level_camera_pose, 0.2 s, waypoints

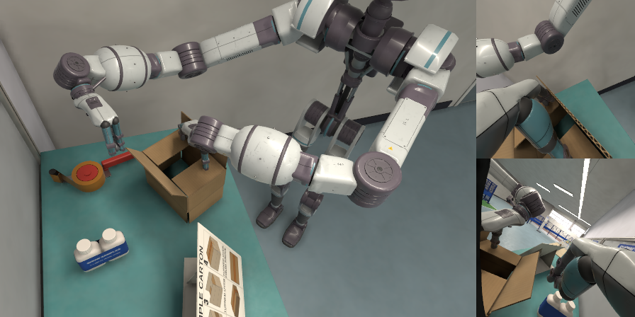R -273 832 648, 26 89 -37, 53 -45 -72, 0, tips 19 61 145, 34 58 154, 4 62 154. L -44 931 737, -1 100 2, 49 2 -87, 119, tips 24 14 152, 29 -130 153, 6 -130 154. Base. Camera 1137, 9 79 61, 99 -11 0
R432708412526589463553455428000t500500500i500500500m500500500 L489733434499600502549502413119t500500500i500500500m500500500 B500500500

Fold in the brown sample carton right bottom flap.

R431709411525590465555457429000t497489504i502508501m499504502 L489734434499600503549503413119t497499500i501501500m500501500
